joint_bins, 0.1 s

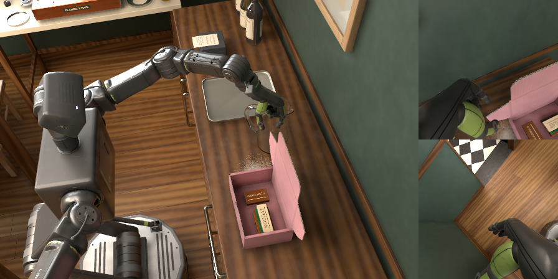R joints 52 114 -25 102 -93 94 -12, 320 -625 298, 82 -23 -52, -57 -39 -73, 96, tips 15 -12 123, 21 106 124, 4 106 125, -13 107 122, -28 104 102. L joints 105 15 -77 62 81 -77 56, 628 13 261, -6 -34 -94, -100 -2 7, 21, tips 15 -22 125, 15 -73 126, 7 -43 75, -10 -40 66, -21 -39 59. Torso joints 373. Base. Camera 384 -753 1243, 4 60 -80, 99 -14 -6

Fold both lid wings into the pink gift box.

135 127 122 125 137 126 132 255 128 128 128 128 128 128 128 128 128 128 128 128 128 128 128 125 126 128 121 127 131 123 58 128 128 128 128 128 128 128 128 128 128 128 128 128 128 128 128 128 128 128
